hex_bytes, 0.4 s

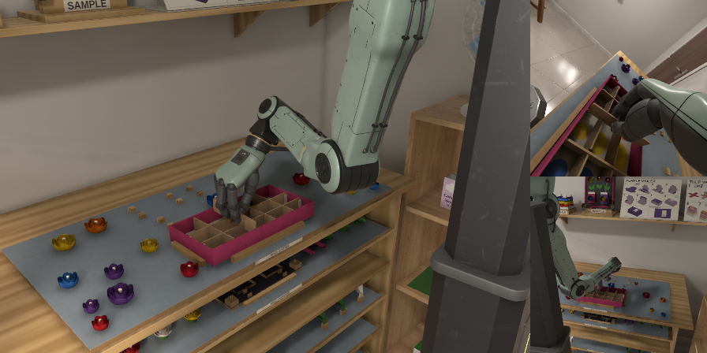R -70 583 1077, -9 100 2, -72 -5 -69, 0, tips 19 47 148, 31 64 150, 8 64 149, -13 51 67. Base. Camera 1506, 0 41 91, 100 0 0

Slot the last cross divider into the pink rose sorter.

80D802851810867813FFF800800800800800800800800800800800800800800800
